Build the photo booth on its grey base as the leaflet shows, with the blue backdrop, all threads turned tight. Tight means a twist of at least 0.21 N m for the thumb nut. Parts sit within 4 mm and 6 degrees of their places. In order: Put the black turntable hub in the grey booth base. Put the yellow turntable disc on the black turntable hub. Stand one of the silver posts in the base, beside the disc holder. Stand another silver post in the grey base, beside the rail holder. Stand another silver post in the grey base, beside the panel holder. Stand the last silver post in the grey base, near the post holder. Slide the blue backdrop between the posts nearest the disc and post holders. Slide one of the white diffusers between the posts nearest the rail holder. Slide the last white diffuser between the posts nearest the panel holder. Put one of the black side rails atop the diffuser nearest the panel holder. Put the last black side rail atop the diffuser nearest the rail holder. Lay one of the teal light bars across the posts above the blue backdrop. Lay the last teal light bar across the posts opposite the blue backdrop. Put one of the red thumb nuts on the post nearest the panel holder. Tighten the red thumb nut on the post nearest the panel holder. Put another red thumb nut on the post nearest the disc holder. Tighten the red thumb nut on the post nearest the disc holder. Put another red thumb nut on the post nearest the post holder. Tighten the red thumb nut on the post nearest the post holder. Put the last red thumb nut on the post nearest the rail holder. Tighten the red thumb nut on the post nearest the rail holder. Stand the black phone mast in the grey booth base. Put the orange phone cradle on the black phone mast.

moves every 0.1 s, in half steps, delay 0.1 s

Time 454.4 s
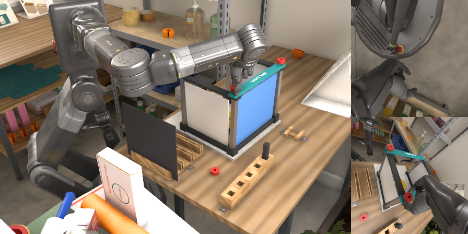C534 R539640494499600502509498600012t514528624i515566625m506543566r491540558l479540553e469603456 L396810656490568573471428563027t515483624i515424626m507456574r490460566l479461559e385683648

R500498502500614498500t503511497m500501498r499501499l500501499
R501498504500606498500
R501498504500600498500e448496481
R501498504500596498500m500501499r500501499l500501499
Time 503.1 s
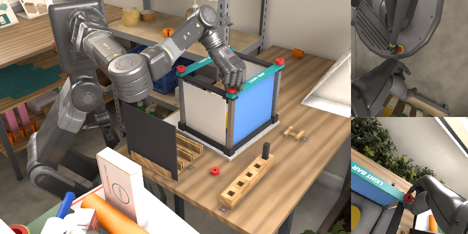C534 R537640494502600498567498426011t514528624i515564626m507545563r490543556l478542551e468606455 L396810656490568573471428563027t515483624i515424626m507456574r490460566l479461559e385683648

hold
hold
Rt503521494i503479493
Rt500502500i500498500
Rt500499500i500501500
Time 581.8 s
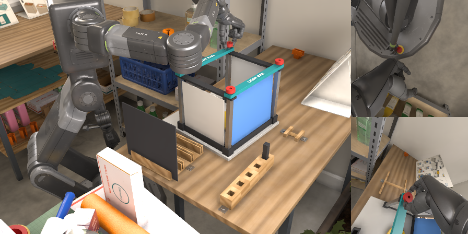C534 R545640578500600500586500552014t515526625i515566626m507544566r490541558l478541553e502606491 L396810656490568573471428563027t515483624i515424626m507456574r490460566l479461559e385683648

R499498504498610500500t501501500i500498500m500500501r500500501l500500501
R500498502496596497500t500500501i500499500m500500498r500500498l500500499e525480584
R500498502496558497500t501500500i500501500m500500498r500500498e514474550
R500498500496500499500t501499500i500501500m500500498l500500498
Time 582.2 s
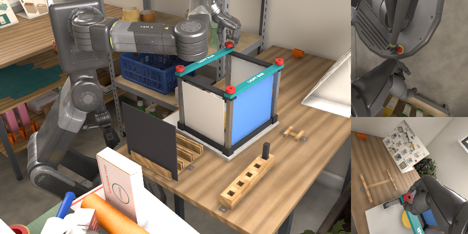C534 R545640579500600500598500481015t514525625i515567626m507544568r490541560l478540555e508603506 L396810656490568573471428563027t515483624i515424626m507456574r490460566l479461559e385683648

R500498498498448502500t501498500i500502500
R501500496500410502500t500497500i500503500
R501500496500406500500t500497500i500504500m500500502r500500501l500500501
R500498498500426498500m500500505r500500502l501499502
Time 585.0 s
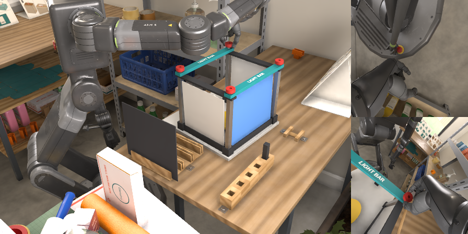C534 R545640579500600500425500566012t515528624i516566625m506544568r490540561l479540555e510605516 L396810656490568573471428563027t515483624i515424626m507456574r490460566l479461559e384684649

R500500498500592500500i501491498m500500497l500500498
R500500498502574500500t502507498i501493498m500500497r500501497l500501498
R500500500502552500500t502505499i500495498m500501499r500501499
R500500500500542500500t502503500i500496499m500501501r499502500l500500501
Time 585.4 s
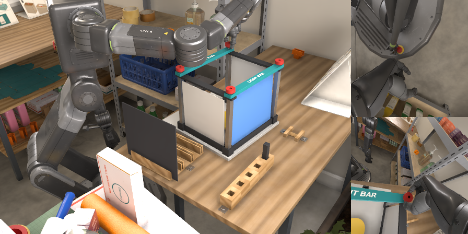C534 R545640579501600500469501595012t514528624i515566626m507544564r490540558l479541553e506607501 L396810656490568573471428563027t515483624i515424626m507456574r490460566l479461559e384684648

R500500502500540500500t502505499i500494499m500500502r499501501
R500498502500538500500t502509498i501490498m500500501e488490470
R500500500500550500500i501491498m500500499r500501499l500500499
R500500500500572500500t502508498i501492498r500501498
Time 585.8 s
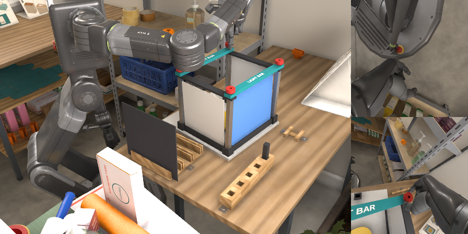C534 R545640579501600500497500600012t514527624i515566625m507544565r490542559l478541553e504607494 L396810656490568573471428563027t515483624i515424626m507456574r490460566l479461559e384684648

R500500500500590500500t502506499i501493499
R500498500502598500500i501494499r500499500
R500500502502600500500t502504499i501495499m500500501r500499501l501500501
R500500502500604500500i500496499m500500502r500499502e510498519
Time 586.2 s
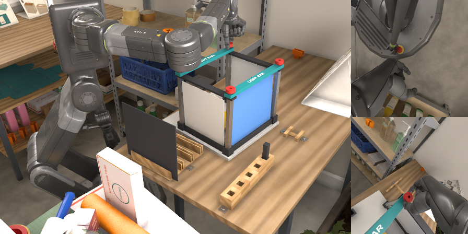C534 R545640578501600499550501587012t515528624i515566626m507544564r490542557l478541552e501604488 L396810656490568573471428563027t515483624i515424626m507456574r490460566l479461559e384684649

R499500504500608500500t502502500m500500503r500500503l501499502
R499500504500614500500i500497499m500500504l500499503
R499500504500618500500t501504499i500496499m500500502r500500502l500500502e532478581
R500500502498612500500t500502500i500498500r500499500l500501500
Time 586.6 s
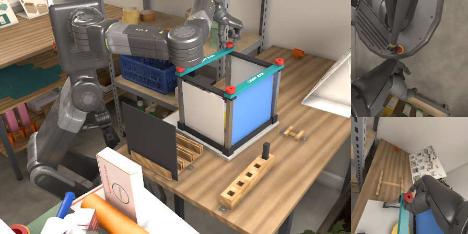C534 R544640578500600500595500533013t515527624i515566625m507544567r490542560l479540555e503603494 L396810656490568573471428563027t515483624i515424626m507456574r490460566l479461559e384684648

R502498502498596500500t500500499i500500501m500500498r500500498l500501498
R502498502498548500500t500499500i500501500
R500498502498492502500t501499500i500502500e499494494
R500500498498438502500t501498500i500503499
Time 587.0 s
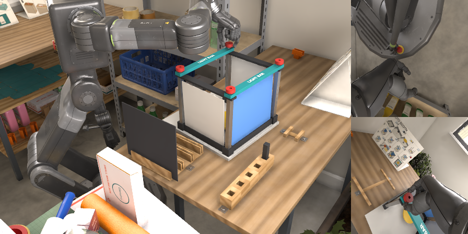C534 R545640579501600500596499473015t514525624i515567626m507544567r490541559l478541554e508600508 L396810656490568573471428563027t515483624i515424626m507456574r490460566l479461559e385683648

R501500496498406502500t501497500i500504500
R500500498500390500500t500498500m500500502r500500502l500500501e469510413
R500498500500386500500m500500505
R500498500500388500500m500500506l501498503
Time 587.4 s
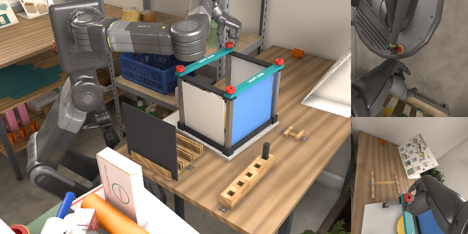C534 R545640579500600498597500526020t515523624i515571626m507544567r490541559l478541554e504601496 L396810656490568573471428563027t515483624i515424626m507456574r490460566l479461559e384684648

R500498500502394502500m500500505r500500502l501498503
R502498500502398502500l501499504
R502498502502400500500r500500502l500499502
R502500502502398500500m499500501r500500502l500500502
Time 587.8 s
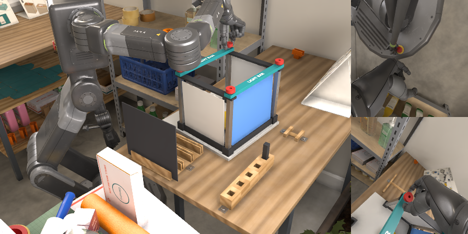C534 R544640578501600498555501584020t515523624i515572626m507544573r490541562l479539557e501604488 L396810656490568573471428563027t515483624i515424626m507456574r490460566l479461559e384684649

R502500502500394502500r500500502
R502498502500388502500r500500502
R499498504500386500500e531502587
R500500502502388500500t501503500i500495500r500499502
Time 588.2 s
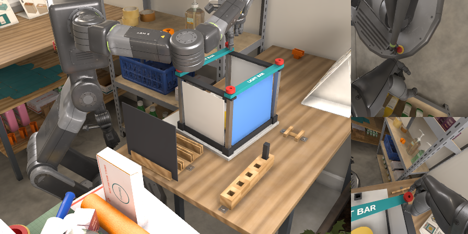C534 R545640578501600499486501599020t515523624i515572626m506544574r490541564l478539559e505608497 L396810656490568573471428563027t515483624i515424626m507456574r490460566l479461559e384684649

R500498502500400500500t501505500i500494500r500499501
R500498502500424500500t500501500i500497499
R500498500498478500500t500506499i500493498m500500499r500500499
R500500498498534500500t500510498i501489497m500500497r500500497l501500497e495502465
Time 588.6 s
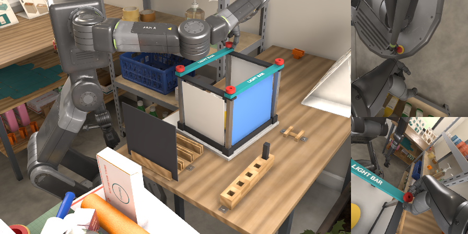C534 R545640579500600501428499569015t515526624i515567626m506544574r490540566l478539559e509607515 L396810656490568573471428563027t515483624i515424626m507456574r490460566l479461559e385684648

R501500496498580500500t501514497i502487497
R499500496500602498500m500500497r500500497e475504398
R500500498500614498500m500500497r500500497l501500498
R500498500500614500500t503511497i501489497m500500497l501501498
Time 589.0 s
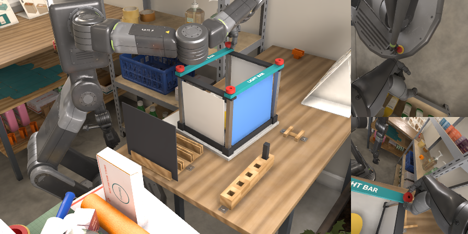C534 R545640579501600500461501592012t514528624i516565625m506544571r490540563l479539556e507607503 L396810656490568573471428563027t515483624i515424626m507456574r490460566l479461559e385684648

R500498500502610500500t503509498i500490498m500500497r500500497l500500498
R498498500502606498500t503507498i500492498m500500497l500500498e477476448
R498500502502602498500i501493498m500500497r500501497l500500498
R498500502500600498500t502504499i501494499m500500497l500501498e497488494
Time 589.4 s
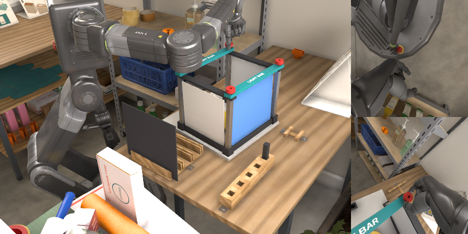C534 R545640578501600499534501594012t514528624i515566625m506544567r490540560l479539554e501605489 L396810656490568573471428563027t515483624i515424626m507456574r490460566l479461559e384684648

R500500502500602500500i501495499m500501499l500501499
R499500504500608500500t503507499i501491498r499502499l500501500
R499498504500614498500m500501499l500501499
R499498504500616498500r500501499
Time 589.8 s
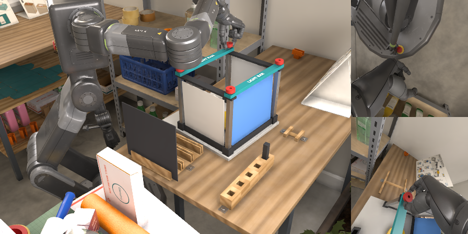C534 R545640578500600499586501551013t515527624i515566625m506544564r490542557l479541552e502603491 L396810656490568573471428563027t515483624i515424626m507456574r490460566l479461559e384684649

R499498504498608498500t501505499i500495499e529484583
R499498504498594500500t500501500i501500500m500500501r500499500l500499501
R499498504498558498500t500499500i500501500
R502498502498502500500t501499500i500502500
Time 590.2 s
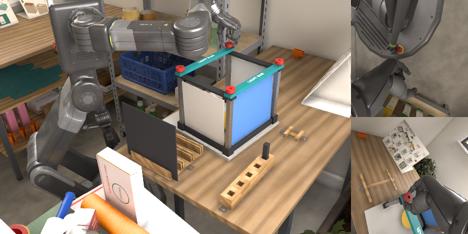C534 R544640578500600500598500481014t514527624i515566625m506545564r490542557l478541551e507600505 L396810656490568573471428563027t515483624i515424626m507456574r490460566l479461559e384684649

R502500500498448500500t501498500i500502500e488500454
R500500498500410500500t501497500i500503500
R498498498500392500500
R500498498500386500500m500499502r500500502l501500501e468508421
